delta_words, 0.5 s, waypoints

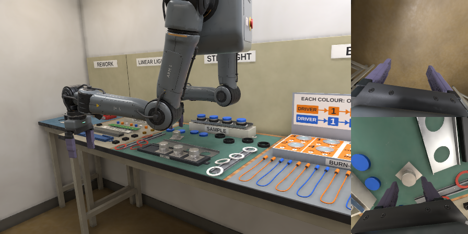R -22 378 1509, -1 100 0, -82 -1 -57, 61. L -372 318 988, 0 100 0, -35 0 -94, 94. Base. Camera 450, -1 21 98, 100 6 0

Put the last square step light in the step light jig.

R right 2 down 36 tipaway 0 L right 0 B500500500
